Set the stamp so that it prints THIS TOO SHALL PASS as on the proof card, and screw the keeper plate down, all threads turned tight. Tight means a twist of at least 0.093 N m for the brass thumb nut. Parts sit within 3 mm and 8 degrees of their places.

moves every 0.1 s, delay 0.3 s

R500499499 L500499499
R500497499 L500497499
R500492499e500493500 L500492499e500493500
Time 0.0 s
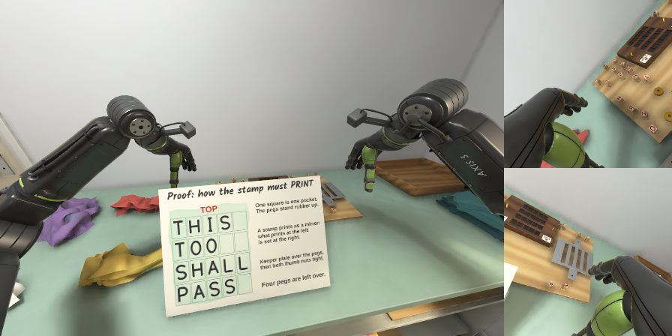C528 R573557350499600500513500599096t515488623i521606624m504606625r487607622l472604602e611555281 L450565361500600500487500401096t515512623i521394624m504394625r487393622l472396602e393556298 E507528

R500485499e500486500 L500485499e500485500
R500478499e500480500 L500478499e501480501
R500474498e499477501 L500474498e502478502
R500473498e499476501 L500473499e502476501
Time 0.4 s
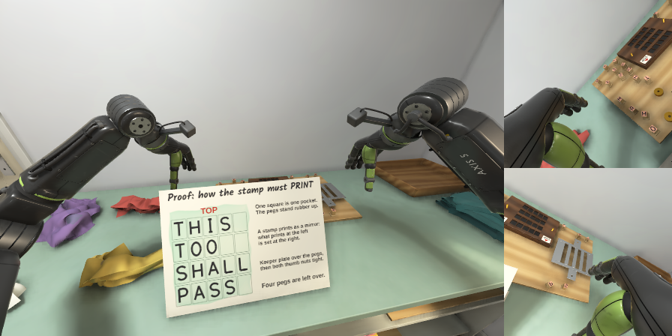C528 R573556350499600500513500599096t515488623i521606624m504606625r487607622l472604602e611556281 L450564361500600500487500401096t515512623i521394624m504394625r487393622l472396602e393557298 E507528

R500478499e499480501 L500478499e501480501
R500479499e499481501 L500479498e501481501
R500478499e500480500 L501478499e500479500
R501479499e500480500 L500479499e500479500
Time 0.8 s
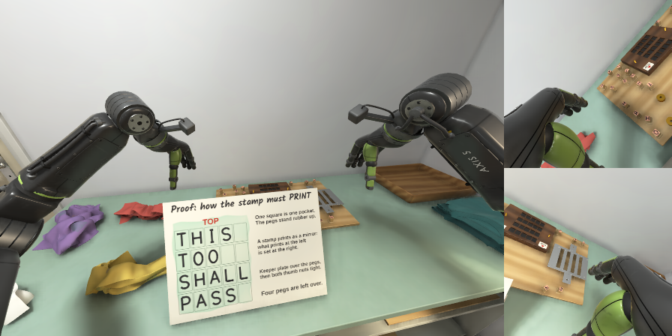C528 R573555350499600500513500599096t515488623i521606624m504606625r487607622l472604602e611554281 L449563361500600500487500401096t515512623i521394624m504394625r487393622l472396602e394556298 E507528

R501479498e500480500 L500479499e500480500
R500480498e500481500 L500480498e501481501
R500480499e500481500 L500479498e501481501
R500480499e500481500 L500479499e501480501
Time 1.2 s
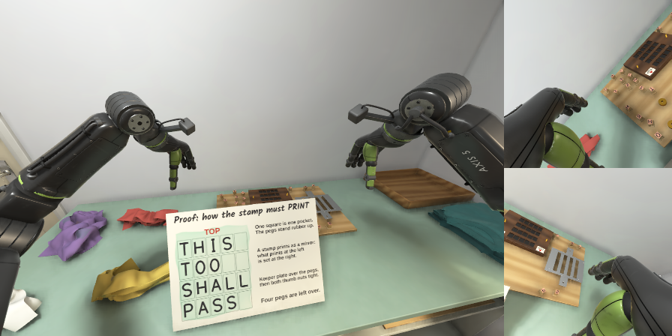C528 R573555349499600500513500599096t515488623i521606624m504606625r487607622l472604602e611554281 L449563361500600500487500401096t515512623i521394624m504394625r487393622l472396602e394555298 E507528

R500481499e500481500 L500481499e500481500
R500485498e501485500 L500486499e499484499
R500492498e502492499 L500492498e500491499
hold
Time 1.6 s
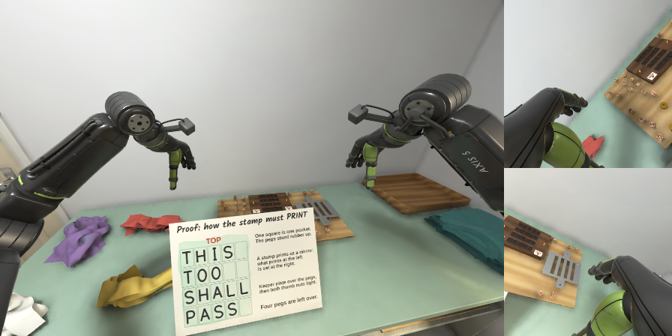C528 R573555349499600500513500599096t515488623i521606624m504606625r487607622l472604602e611555281 L449563361500600500487500401096t515512623i521394624m504394625r487393622l472396602e394557298 E507528

hold
hold
hold
R500498499
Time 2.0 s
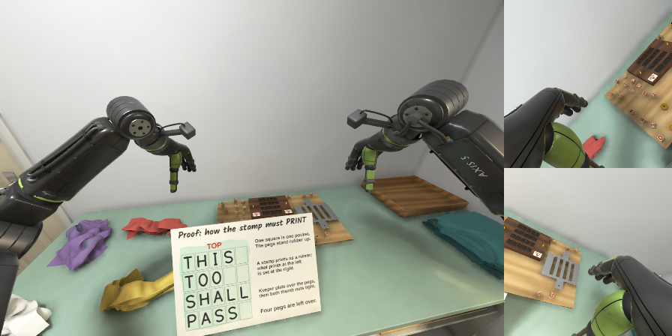C528 R573557349499600500513500599096t515488623i521606624m504606625r487607622l472604602e612555280 L449565360500600500487500401096t515512623i521394624m504394625r487393622l472396602e393557297 E507528

B500498505
B499492517
B498485532
B497480546
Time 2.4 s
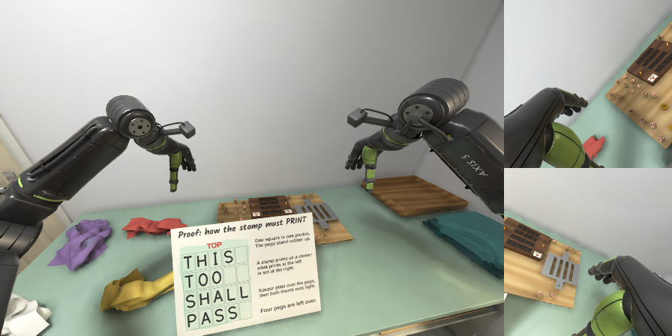C528 R573557349499600500513500599096t515488623i521606624m504606625r487607622l472604602e612555280 L449564360500600500487500401096t515512623i521394624m504394625r487393622l472396602e393556298 E507528

B497475557
B496471565
B496469569
B497468570
